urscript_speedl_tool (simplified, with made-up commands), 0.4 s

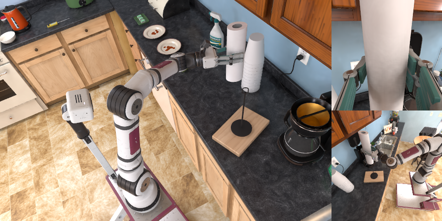R 182 744 882, 100 0 6, 6 0 -100, 54. Camera 1282, -12 77 63, 99 16 0

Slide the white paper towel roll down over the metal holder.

speedl(in_tool([-0.037, 0.084, 0.104, 0.00, 0.00, 0.00]), a=5)
rq_move(145)
